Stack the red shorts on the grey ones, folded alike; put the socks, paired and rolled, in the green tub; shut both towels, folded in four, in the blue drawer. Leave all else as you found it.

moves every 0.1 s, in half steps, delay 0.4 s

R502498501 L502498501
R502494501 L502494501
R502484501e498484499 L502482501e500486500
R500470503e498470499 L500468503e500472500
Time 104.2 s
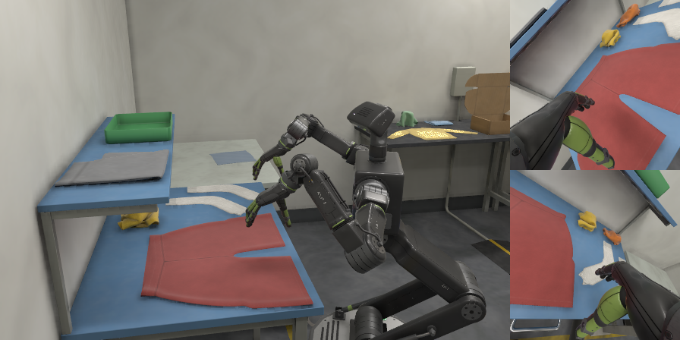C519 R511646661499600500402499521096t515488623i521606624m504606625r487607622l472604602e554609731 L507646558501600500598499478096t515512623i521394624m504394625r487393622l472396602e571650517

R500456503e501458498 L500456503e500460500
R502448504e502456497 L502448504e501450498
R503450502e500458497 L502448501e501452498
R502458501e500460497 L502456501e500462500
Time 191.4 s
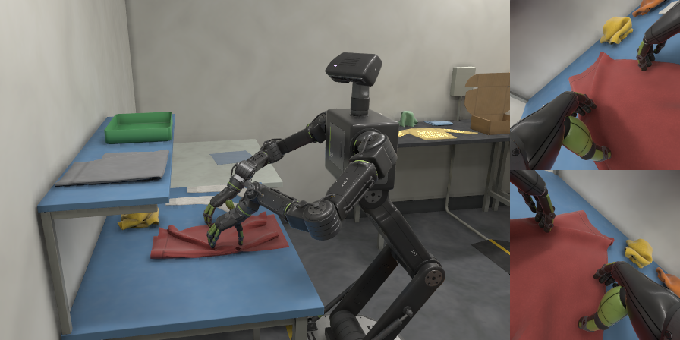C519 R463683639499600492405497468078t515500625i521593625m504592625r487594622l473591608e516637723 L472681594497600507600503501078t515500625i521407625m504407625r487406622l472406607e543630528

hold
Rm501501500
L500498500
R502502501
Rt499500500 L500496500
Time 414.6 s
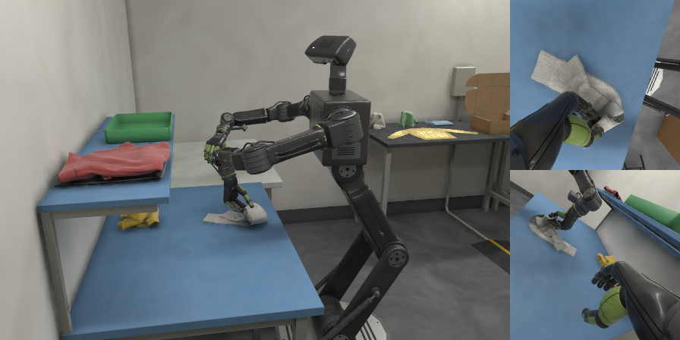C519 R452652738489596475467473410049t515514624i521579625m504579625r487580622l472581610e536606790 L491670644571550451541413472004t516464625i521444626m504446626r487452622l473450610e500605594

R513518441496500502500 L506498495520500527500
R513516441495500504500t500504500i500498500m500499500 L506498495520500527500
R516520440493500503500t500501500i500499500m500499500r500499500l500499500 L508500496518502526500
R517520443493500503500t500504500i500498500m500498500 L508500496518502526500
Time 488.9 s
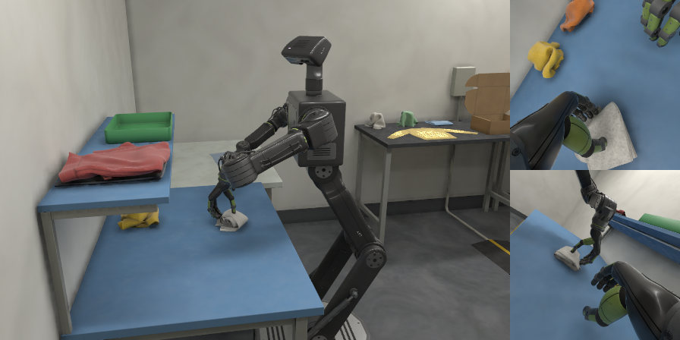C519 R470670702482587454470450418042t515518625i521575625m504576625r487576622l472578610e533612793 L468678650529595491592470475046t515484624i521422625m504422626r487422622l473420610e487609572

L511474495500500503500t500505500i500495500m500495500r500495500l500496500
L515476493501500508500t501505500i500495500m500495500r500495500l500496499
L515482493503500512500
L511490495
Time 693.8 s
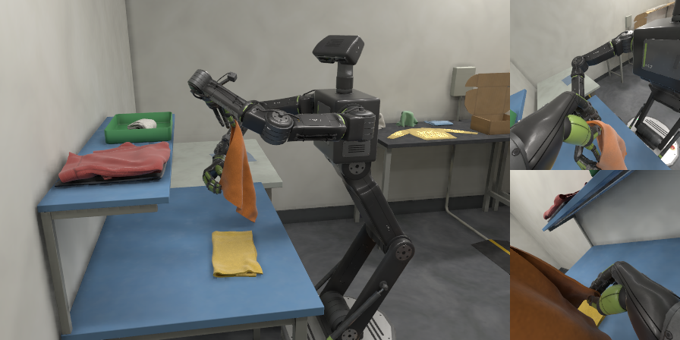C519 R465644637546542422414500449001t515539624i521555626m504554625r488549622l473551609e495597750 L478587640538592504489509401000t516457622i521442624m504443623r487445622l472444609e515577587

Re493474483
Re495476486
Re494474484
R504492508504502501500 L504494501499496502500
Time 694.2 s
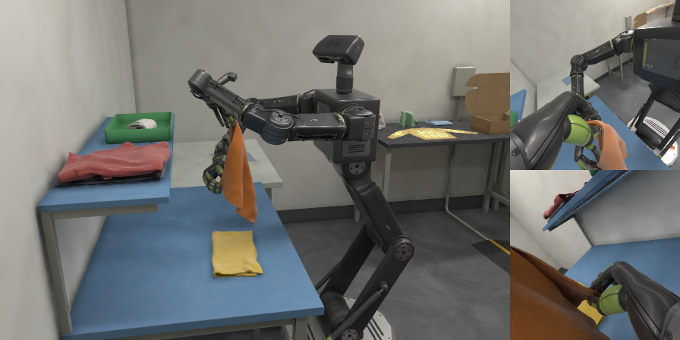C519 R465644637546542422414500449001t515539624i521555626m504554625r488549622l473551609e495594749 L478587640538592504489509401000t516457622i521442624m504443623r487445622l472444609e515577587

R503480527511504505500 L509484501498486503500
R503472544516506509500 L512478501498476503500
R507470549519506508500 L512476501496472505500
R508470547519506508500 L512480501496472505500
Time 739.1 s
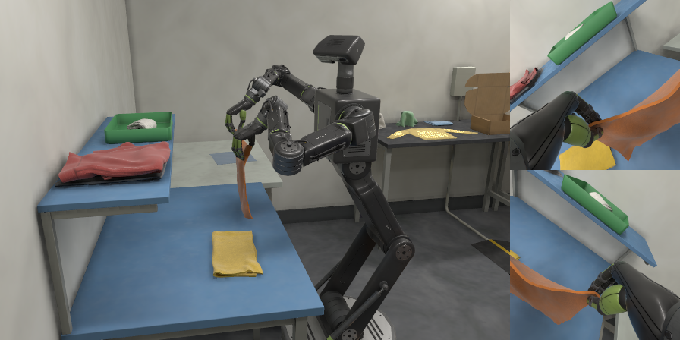C519 R476609706493599491402491480001t515538625i521555626m504554625r488549622l473551609e527561789 L485618647490599505599509509001t515464624i521448626m504447625r487453622l473451609e523599574

hold
hold
hold
hold
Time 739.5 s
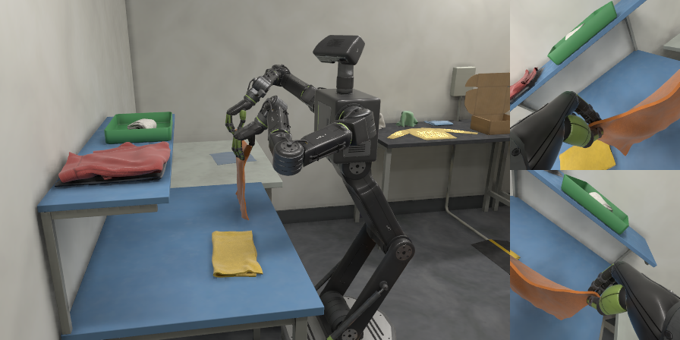C519 R476609706493599491402491480001t515538625i521555626m504554625r488549622l473551609e527561789 L485618647490599505599509509001t515464624i521448626m504447625r487453622l473451609e523599574

hold
hold
hold
hold
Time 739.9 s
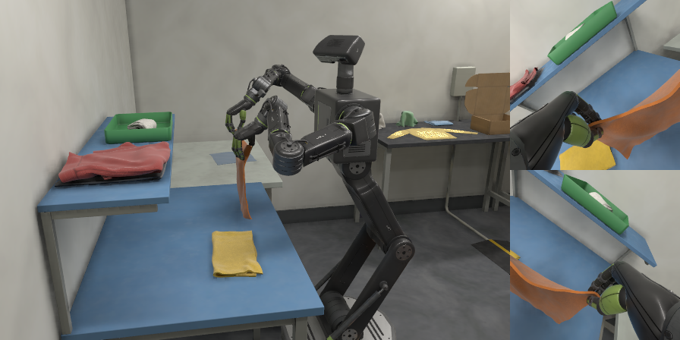C519 R476609706493599491402491480001t515538625i521555626m504554625r488549622l473551609e527561789 L485618647490599505599509509001t515464624i521448626m504447625r487453622l473451609e523599574

hold
hold
hold
hold
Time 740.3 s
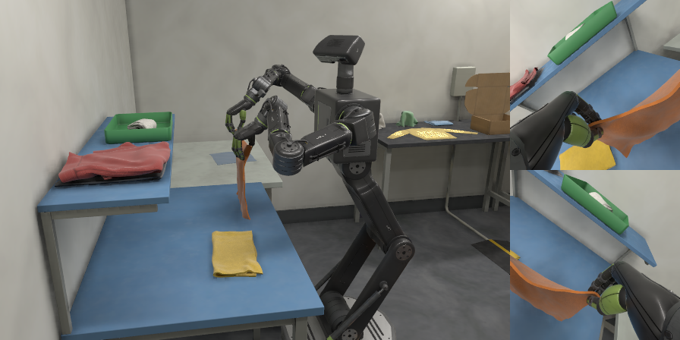C519 R476609706493599491402491480001t515538625i521555626m504554625r488549622l473551609e527561789 L485618647490599505599509509001t515464624i521448626m504447625r487453622l473451609e523599574

hold
hold
hold
hold
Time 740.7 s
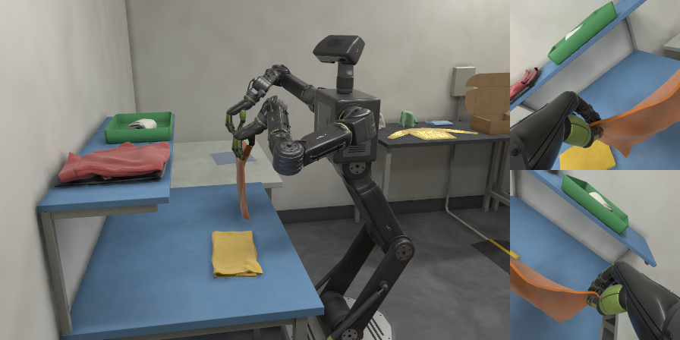C519 R476609706493599491402491480001t515538625i521555626m504554625r488549622l473551609e527561789 L485618647490599505599509509001t515464624i521448626m504447625r487453622l473451609e523599574

hold
hold
hold
hold
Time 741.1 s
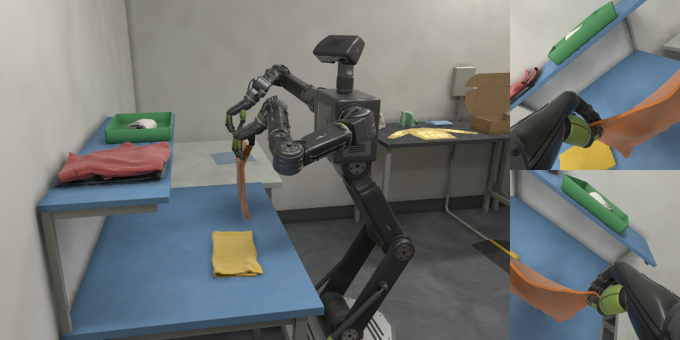C519 R476609706493599491402491480001t515538625i521555626m504554625r488549622l473551609e527561789 L485618647490599505599509509001t515464624i521448626m504447625r487453622l473451609e523599574

hold
hold
hold
hold
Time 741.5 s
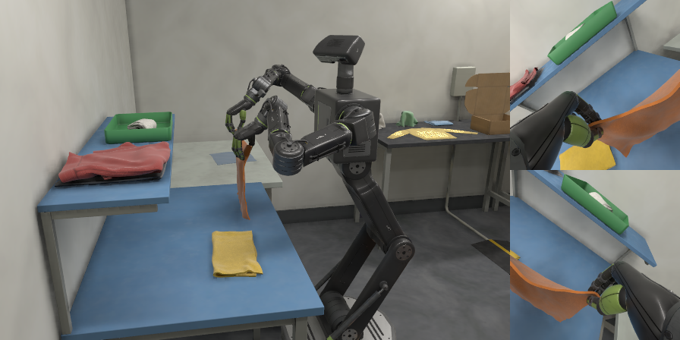C519 R476609706493599491402491480001t515538625i521555626m504554625r488549622l473551609e527561789 L485618647490599505599509509001t515464624i521448626m504447625r487453622l473451609e523599574

hold
hold
hold
hold
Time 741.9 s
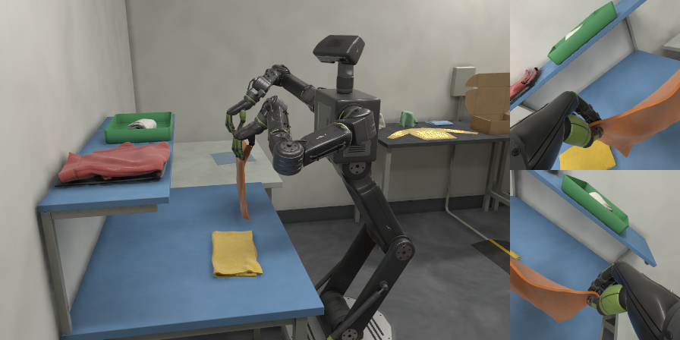C519 R476609706493599491402491480001t515538625i521555626m504554625r488549622l473551609e527561789 L485618647490599505599509509001t515464624i521448626m504447625r487453622l473451609e523599574

R502520501501500498500 L502516497501500498500e508498486
R500542503 L500534493501500496500e512496479
R500546503501500496500 L499538492501500496500e513504482
R497540500501500496500 L499536492
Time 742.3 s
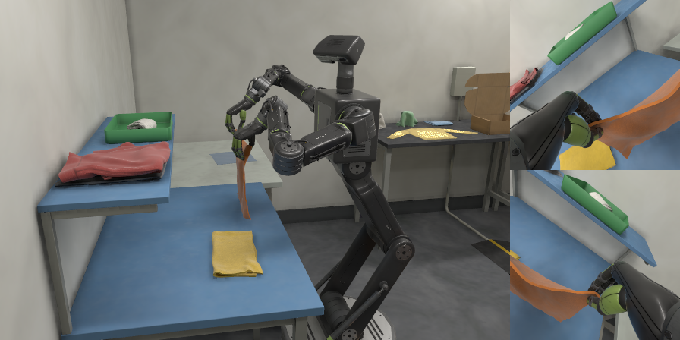C519 R476609706493599491402491480001t515538625i521555626m504554625r488549622l473551609e527561789 L485618647490599505599509509001t515464624i521448626m504447625r487453622l473451609e523599574

R491534499502500497500 L494532495501500496500
R487530498501500496500e485502489 L486528495501500496500
R474526496i500498500e483498486 L475524494501500496500
R463522493500500497500 L464522491501500496500
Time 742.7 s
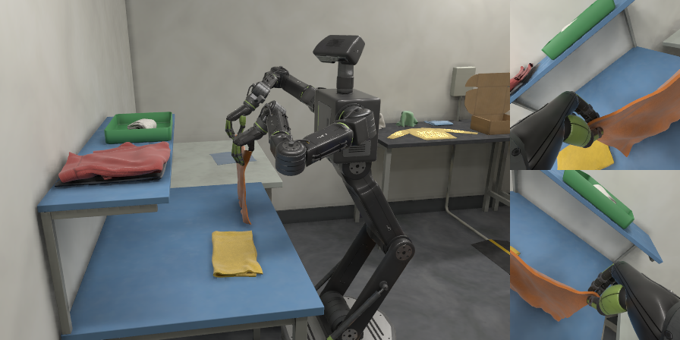C519 R476616706495600492402494480001t515538625i521555626m504554625r488549622l473551609e526563790 L485624646493600506599507509001t515464624i521448626m504447625r487453622l473451609e525599572

R459522492502500497500r500499500 L457522491501500496500
R456520493502500497500m500499500l500499500 L454522492
R459522492 L459524492501500498500
R465524494501500498500 L465524494
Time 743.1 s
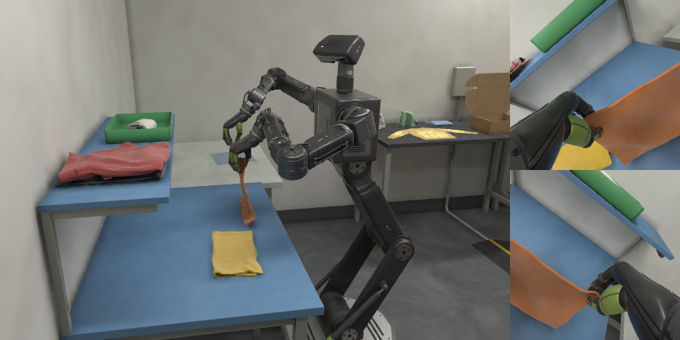C519 R473623706498600492402497480001t515538625i521555626m504554625r488549622l473551609e523564787 L482631645496600506599504509001t515464624i521448626m504447625r487453622l473451609e526602571

R469526495i500498499 L467526494
R469528495 L470528493
R469530495499500502500 L470530493
R469530495 L469530492
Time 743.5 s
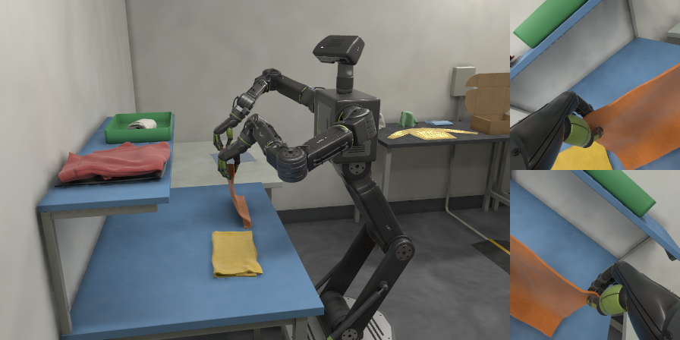C519 R462629705501600493402500480001t515538625i521555626m504554625r488548622l473550609e517565783 L471637643499600507600500509001t515464624i521448626m504447625r487453622l473451609e526604572

R469530495e478510476 L470530493
R470530493e479506478 L469530495
R472530495 L469530495
R471530496 L470530493
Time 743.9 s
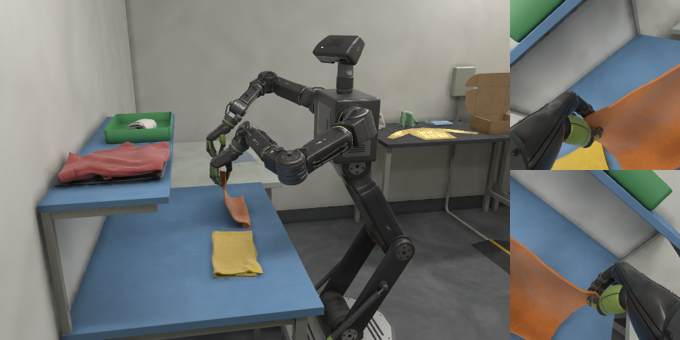C519 R455636704502600493402500480001t515538625i521555626m504554625r488548622l473550609e513568779 L464644642499600507600500509001t515464624i521448626m504447625r487453622l473451609e526607574

R471530496 L470530493
R469530495 L470530493
R469530495 L470530493
R470528493 L470530493
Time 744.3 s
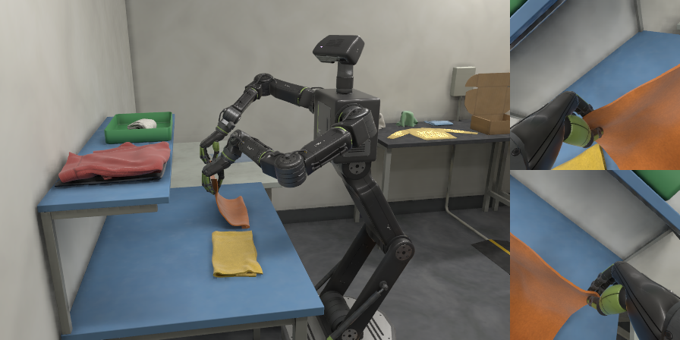C519 R448643702502600493402500480001t515538625i521555626m504554625r488548622l473550609e508570775 L457651641499600507600500509001t515464624i521448626m504447625r487453622l473451609e525610576

R472530495 L472530495
R471530496 L472530495
R471530496 L470530493
R474528496e484512471 L472528495
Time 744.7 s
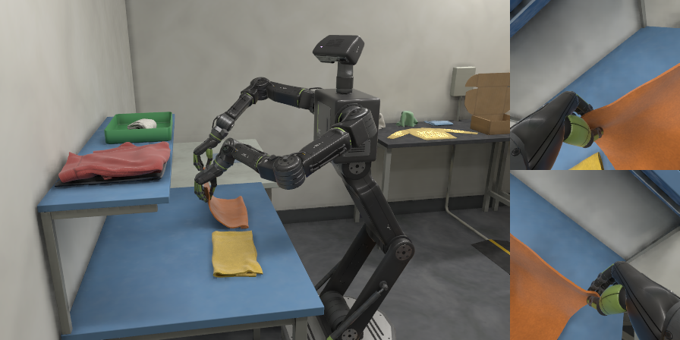C519 R440650702502600493402500480001t515538625i521555626m504554625r488548622l473550609e504574770 L449658640499600507600500509001t515464624i521448626m504447625r487453622l473451609e524612579

R485516497e486506475 L485516497
R497502498e496504492
hold
hold
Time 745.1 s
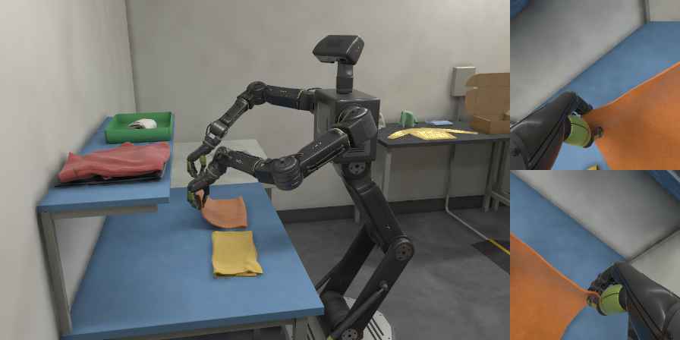C519 R433657700502600493402500480001t515538625i521555626m504554625r488548622l473550609e501578765 L442665639499600507600500509001t515464624i521448626m504447625r487453622l473451609e523615583

hold
L501498498
L500498497
hold
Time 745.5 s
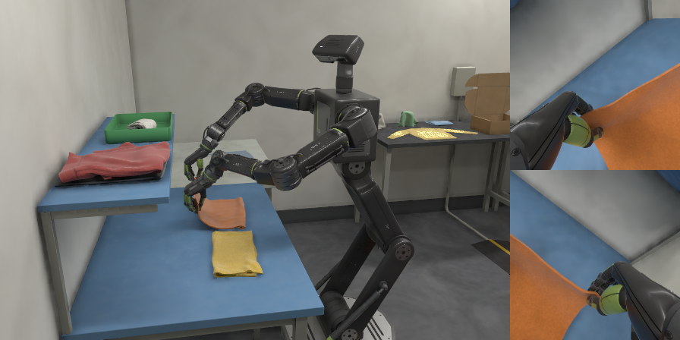C519 R431660700501600493402500480001t515538625i521555626m504554625r488548622l473550609e500579763 L440668638499600507600500509001t515464624i521448626m504447625r487453622l473451609e522615585

hold
hold
R526496502500504507500 L517496500500502507500
R548496505499508514500 L530494502498504513500
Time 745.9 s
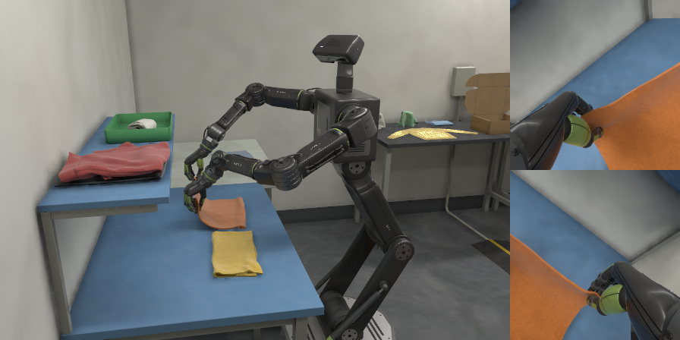C519 R431660700501600493402500480001t515538625i521555626m504554625r488548622l473550609e500579763 L440668638499600507600500509001t515464624i521448626m504447625r487453622l473451609e522615585

R558496505500508517500 L538494502498504516500
R558496505500508517500 L538494502497504518500
R555498503500508517500 L535498503497504518500
R549498503500508517500e512518518 L533500502498504516500
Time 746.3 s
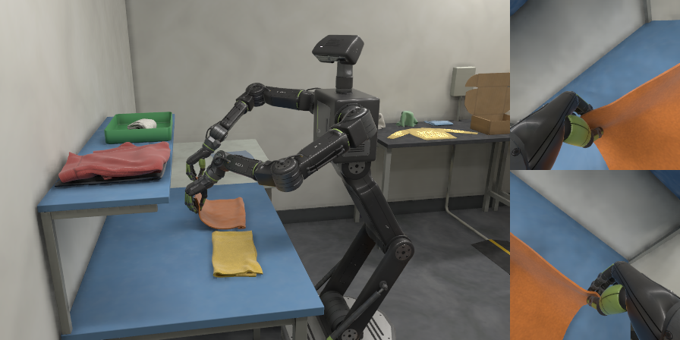C519 R434660700498600493402496482001t515538625i521555626m504554625r488548622l473550609e501579764 L442668638496600506600504508001t515464624i521448626m504447625r487453622l473451609e523616584

R546502504499506519500e513518517 L532502501497502518500e513510489
R546502504498504520500 L532504501498502520500e524518483
R548506505498502520500 L533504499499500522500
R546508504499500522500 L534506500499500522500
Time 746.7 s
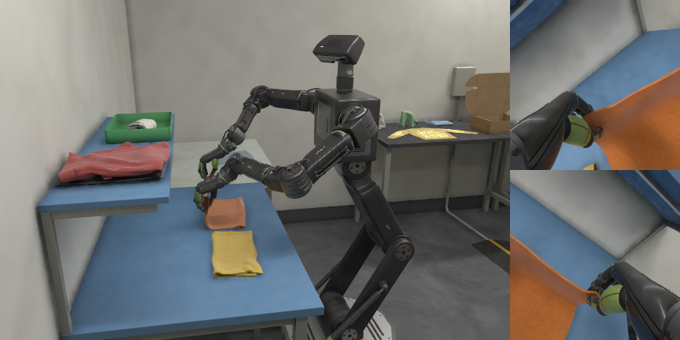C519 R445659702484598493402483488001t515538625i521555626m504554625r488548622l473550609e505583773 L449667639483598505598517505001t515464624i521448626m504447625r487453622l473451609e529619578

R544514504499500522500 L533508502498500523500
R541516505498500523500 L530510499500500524500
R539518504498500523500 L527512500500500524500
R538522502498500523500e504538495 L527514500498500523500
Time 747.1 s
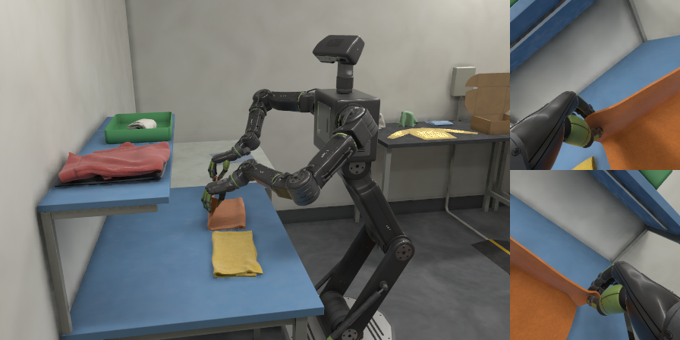C519 R455660703468594491406468491001t515538625i521555626m504554625r488548622l473550609e509588777 L455668639468595504595532504001t515464624i521448626m504447625r487453622l473451609e535623574

R538528502498500523500 L527516500498500523500
R536532501498498523500 L526518499498500523500e529524501
R535534503499498522500e511554491 L524522500499500522500e526522504
R532536503499500522500e519562491 L523526499499500522500e527526507
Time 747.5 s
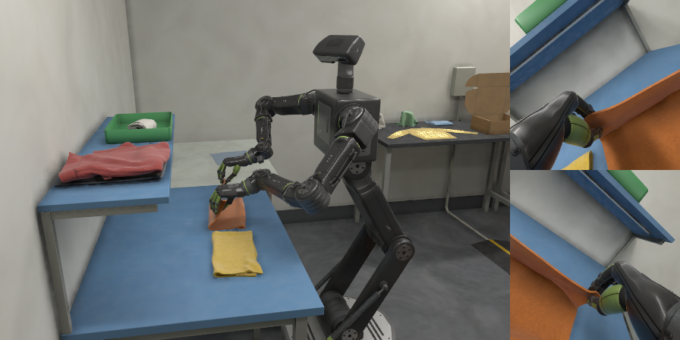C519 R463664704452587490413452492001t515538625i521555626m504554625r488548622l473550609e512597779 L461670640451587503587549503001t515464624i521448626m504447625r487453622l473451609e542630572

R532540503499500522500 L524530500499500522500t500498500e527528510
R530538502499500519500 L522530501499500519500e523524512
R519522501499500512500 L514520501499500512500
R507506500
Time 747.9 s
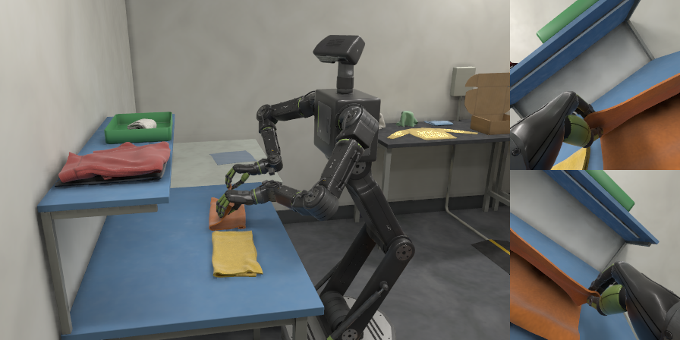C519 R470671704439578489422438492001t515538625i521555626m504554625r488548622l473550609e513607777 L465674640437578502578562503001t515464624i521448626m504447625r487453622l473451609e549636572

hold
hold
hold
hold
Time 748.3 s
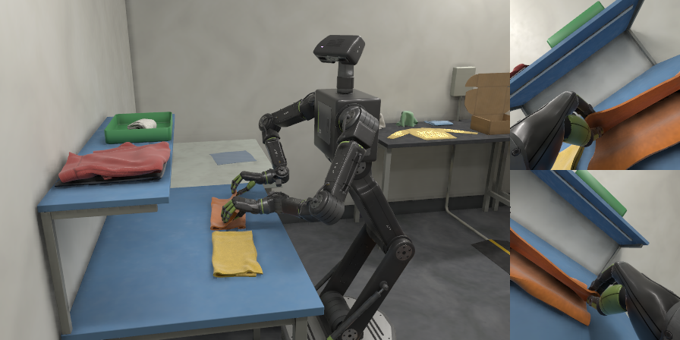C519 R474677704430570488430429493001t515538625i521555626m504554625r488548622l473550609e515617774 L469679640429570502570571502001t515463625i521448626m504447625r487453622l473451609e554641574

R506502502499500502500e508508503 L506500499500500503500
R509506504499500504500e514514508 L509504501
R511506505e515516506 L512508504499500504500
R512506504499500504500e514514505 L512506504501500506500
R514506505501500506500 L510506503501500506500
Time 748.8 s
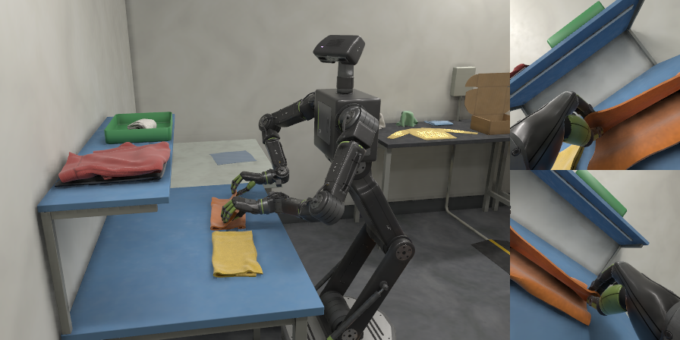C519 R474677704430570488430429493001t515538625i521555626m504554625r488548622l473550609e515617774 L469679640429570502571571502001t515463625i521448626m504447625r487453622l473451609e554641574

R511506505501500506500 L509506501499500504500
R508504503
L503500500
hold
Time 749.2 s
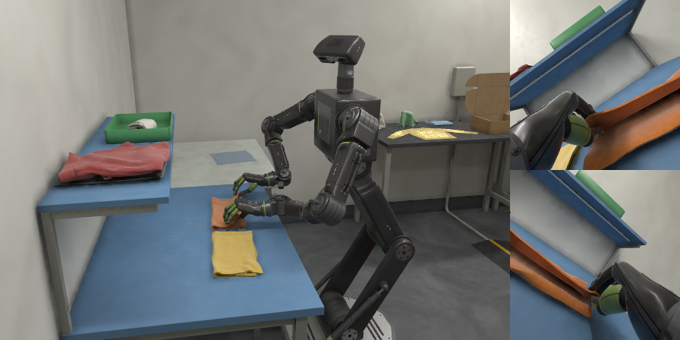C519 R476679705428568487432427494001t515538625i521555626m504554625r488548622l473550609e518621775 L471681641427568502568573503001t515463625i521448626m504447625r487453622l473451609e555642575

hold
hold
R498496499 L500496500
R496492499500500497500t499500500i500499500m500501500r499503500l499503500 L498492499500500497500t500499500i500499500m499498501r500496500l499497500
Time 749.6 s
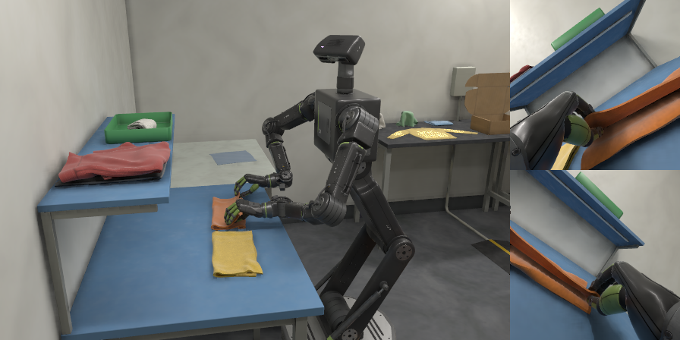C519 R477680706427567488433426493001t515538625i521555626m504554625r488548622l473550609e519622775 L471682642426567502567574502001t515463625i521448626m504447625r487453622l473451609e556643576

R496492499t500495500i500505500m500507500r500508500l499510501 L497490498t500504500i500493500m499493500r500489500l498488501
R497492500500500497500m500506500r500508500l500511500 L497492498500500497500t500503500m500493500
R497492500500500497500t500489499i499511499m500511500r500517501l500514500 L496494499501500496500t500509500i499487500m500489500r500489500l500485500
R498492499501500496500t500496500i500504500m500504500r500508500l501505499 L497492500t500503500i500494500m500496500r500493500l501495499
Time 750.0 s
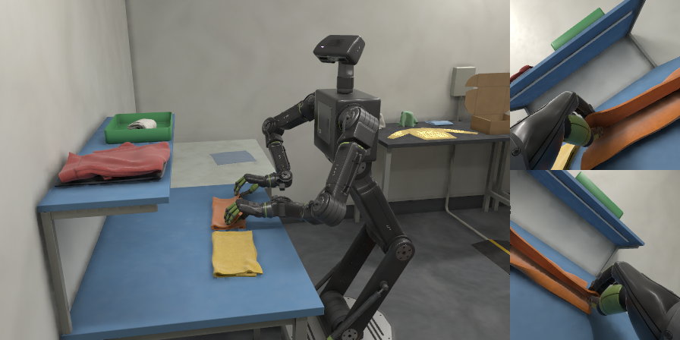C519 R477680706427567488433426493001t515538625i521555626m504554625r488548622l473550609e519622775 L471682642426567502567574502001t515463625i521448626m504447625r487453622l473451609e556643576

R507494497t500494500i500506500m500506500r500509499l500507500 L510492500501500498500t500506500i500493500m500493500r500491500l501494499
R516494499501500498500t500496500i500504500m500504500r500505499l500506500 L524494500500500497500l501495500
R519496501500500497500m500504500l500506500 L530498502500500497500t500504500i500496500m500495500r500494500l501494500
R519496501500500497500t500496500i500503500m500503500r500504500l500504500 L530498502501500498500t500504500i500497500m500497500r500496500l501495500
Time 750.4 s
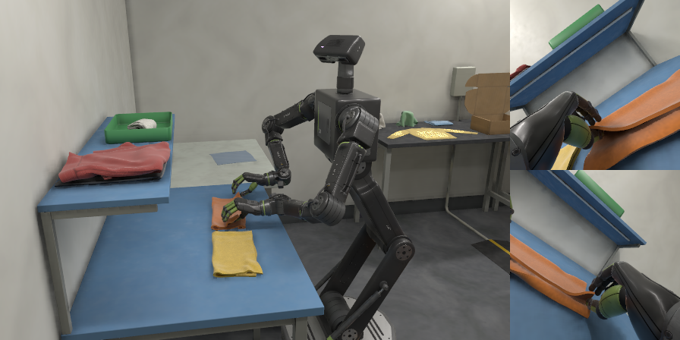C519 R476678706429569487431428494016t515531624i521563625m504562625r487561622l472563610e519620776 L470680641428569502569572503016t515469625i521438626m504438625r487441622l471436610e555642575

R517498500500500497500m500502500 L529498501500500497500
R517498500502500497500m500502500l500502500 L529496501501500496500i500498500m500499500e506496492
R520496500501500496500i500501500 L530496502501500496500m500499500
R522494501499500494500i500501500 L533496502501500496500t500501500r500499500
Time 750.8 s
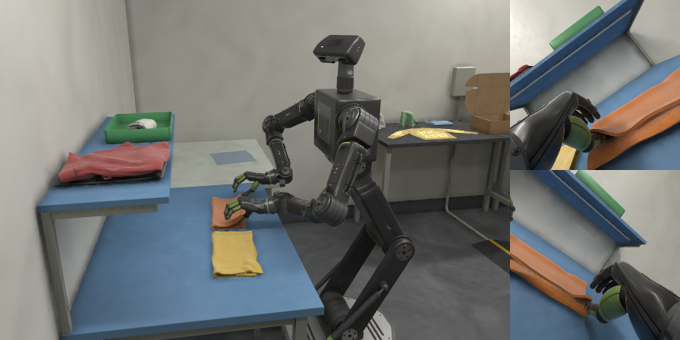C519 R478678706430571488430429493026t515527624i521567625m504567625r487568621l472570609e520620777 L475680642429571502571571503025t515473625i521433626m504432625r487433622l473430609e557642574

R523494502502500494500 L536496501499500494500
R524494500502500494500t500499500i500501500r500501500 L534494500499500494500t500501500m500499500l500499500
R522494501501500496500e499496502 L533494502502500494500
R520492500500500493500t500498500i500502500m500502500r500502500l500502500 L530492502500500493500t500502500i500498500m500498500r500498500l500498500
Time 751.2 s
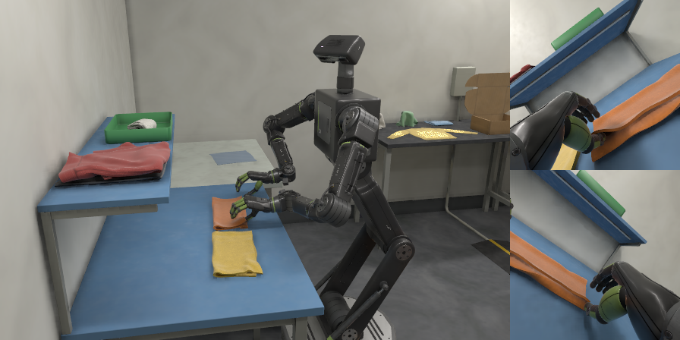C519 R482678706433573488427432493029t515525624i521569626m504569625r487570621l472572609e521620778 L481679642431573502573569503029t515475625i521431626m504431625r487431622l473428609e559642572

R518474498500500490500 L524476500500500490500
R517456500502500487500t500497500i500502500m500503500r500502500l500503500 L519456501501500486500t500503500i500497500m500498500r500497500l500497500e491484486
R517446500502500484500t500498500 L519446501502500484500e485482487
R516448499501500486500i500501500 L518450503501500486500e487486491
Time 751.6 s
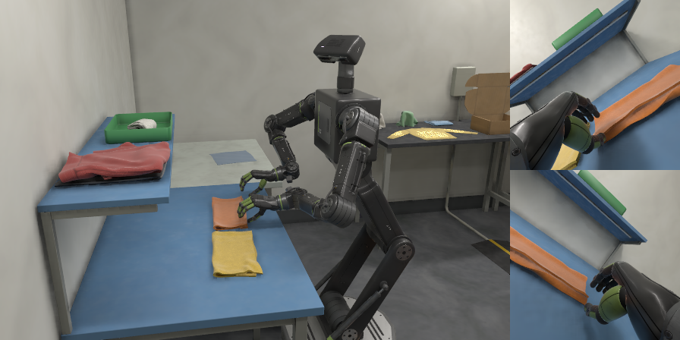C519 R487677706435575488425434493030t515524624i521570626m504569625r487570621l472572609e522619779 L487679642434575502575566503030t515476625i521431626m504430625r487430622l473428609e562642571

R510468500501500491500r500501500 L512470501e491492496
L503488500500500497500e497498498
R503498500 Le498500499
hold
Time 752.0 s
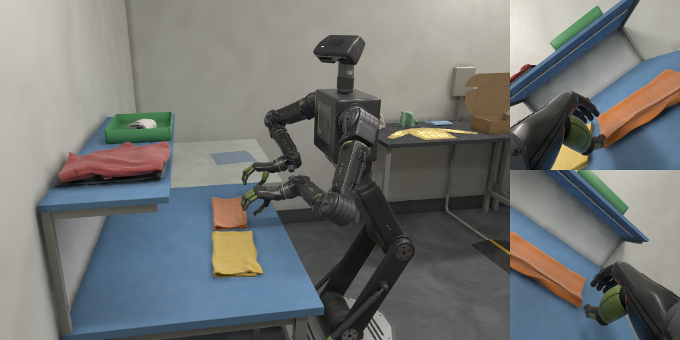C519 R491668707444582489418443492036t515521624i521572626m504572625r487572621l472575609e522614783 L493670643443582503582557503036t514478625i521428626m504428625r487427622l473425609e562640568

L503498500 B499500500
B495501500
B487504500
B476507500
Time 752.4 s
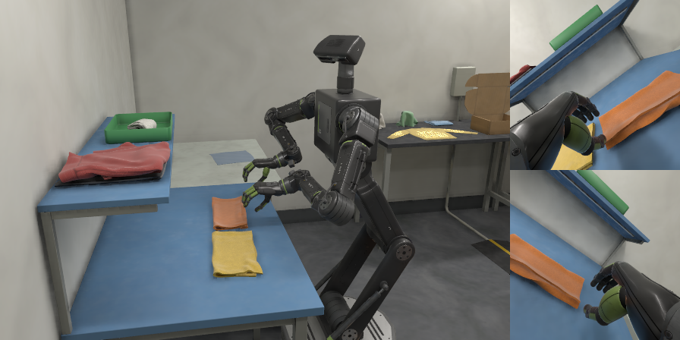C519 R492666707447584490416446492036t515521624i521572626m504573626r487573621l472575609e522612784 L493668643445584503584554503036t514479625i521427626m504428625r487427622l473425609e560639567

B467510500
B459513500
B451515499
L501498498 B445516499
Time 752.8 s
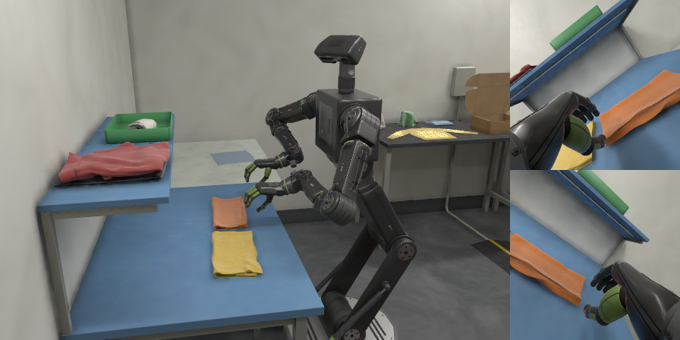C519 R495666706447584490416446492036t515521624i521572626m504573626r487573621l472575609e525612784 L496668643446584502584554503036t514479625i521427626m504428625r487427622l473425609e563639567

B441517500
R500498500 B438519500
B436519499
B435519499
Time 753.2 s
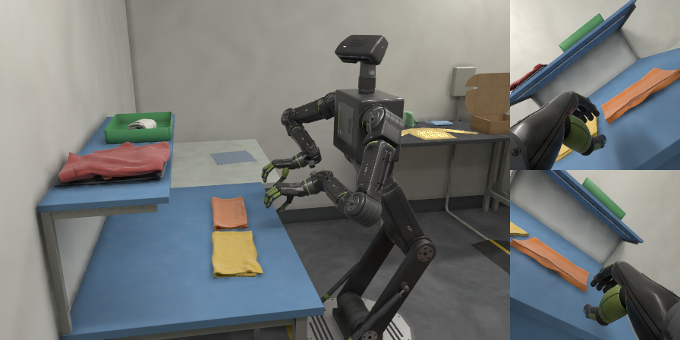C519 R516666704447584490416446492036t515521624i521572626m504573626r487573621l472575609e543612781 L517668640445584503584554503036t514479625i521427626m504428625r487427622l473425609e581639565

B436519500
B440519500
B444517499
B449515499
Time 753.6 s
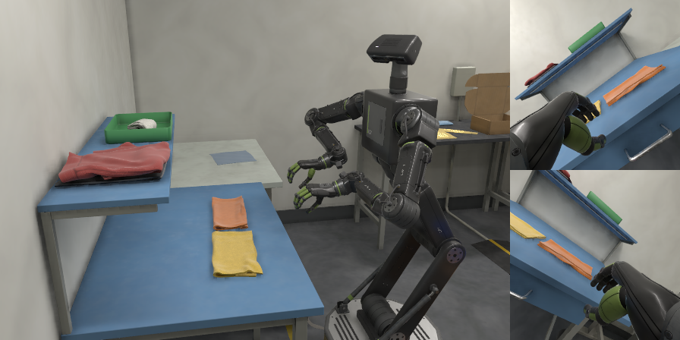C519 R544666700446584490416446492036t515521624i521572626m504573626r487573621l472575609e571612778 L546667636445584503584555503036t514479625i521427626m504428625r487427622l473425609e609639561

B456513500
B464511500
B473508500
B483505500
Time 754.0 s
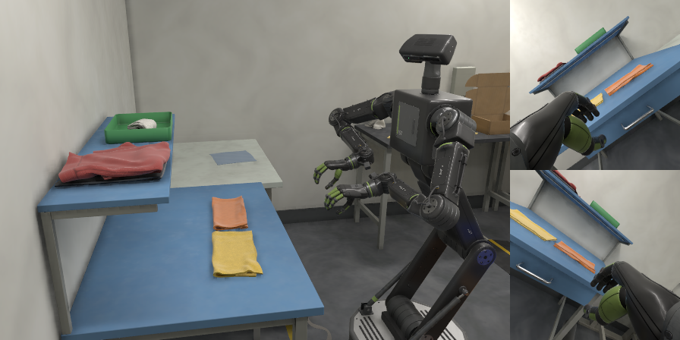C519 R572665696446584490417445492036t515521624i521572626m504573626r487573621l472575609e599612774 L573667632445584503584555503036t514479625i521427626m504428625r487427622l473425609e636639557

B492502500
hold
hold
hold
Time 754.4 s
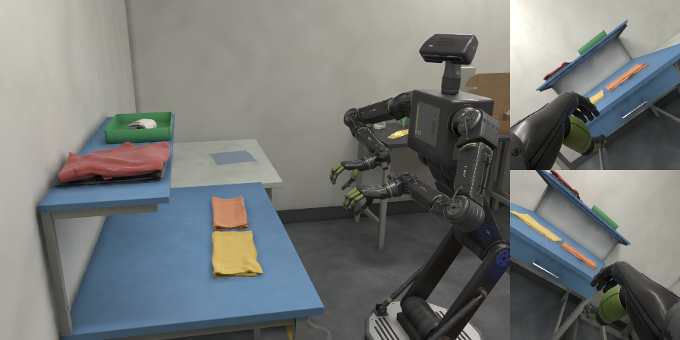C519 R587665694446584490417445492036t515521624i521572626m504573626r487573621l472575609e616612771 L588667630445583503583555503036t514479625i521427626m504428625r487427622l473425609e653639555

hold
hold
R504500498 L504500498
R501510498e500512500 L501510498e500512500
